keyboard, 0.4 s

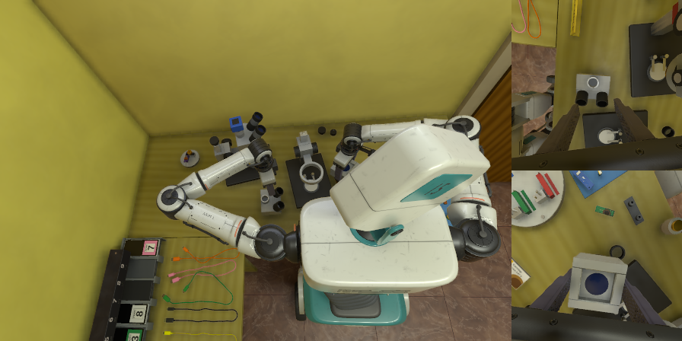R 190 1136 562, 0 100 0, -65 0 -76, 83. L -114 1052 479, 0 100 0, -24 0 97, 68. Base. Camera 1240, -14 88 45, 99 16 0

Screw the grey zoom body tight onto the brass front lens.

R> f9 x10
